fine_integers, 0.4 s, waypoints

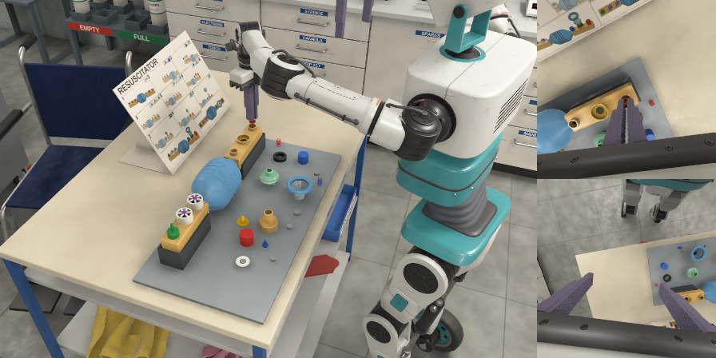R 426 -111 384, 0 0 -100, 0 100 0, 128. L 595 143 141, 0 0 -100, 2 -100 0, 5. Base. Camera -293 1119 984, 50 -59 -64, -77 -64 -1
42571,-11076,38354,16,31398,17,12800,59497,14347,14148,31398,269,42,531,0,0,0

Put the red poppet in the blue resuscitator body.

42639,-11175,38425,19,31401,22,12800,59651,14475,13148,31394,76,71,592,20,15,3
